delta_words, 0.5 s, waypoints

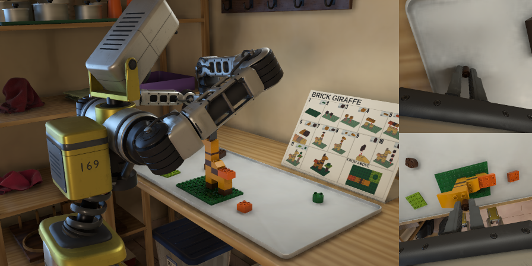R 24 359 1252, 0 100 1, 59 0 -81, 14. L -55 525 1646, 0 100 0, 31 0 -95, 14. Base. Camera 549, -1 27 96, 100 3 0

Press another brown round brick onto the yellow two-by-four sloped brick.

R down 1 tipaway 0 open 15 L down 1 close 14 B500500500
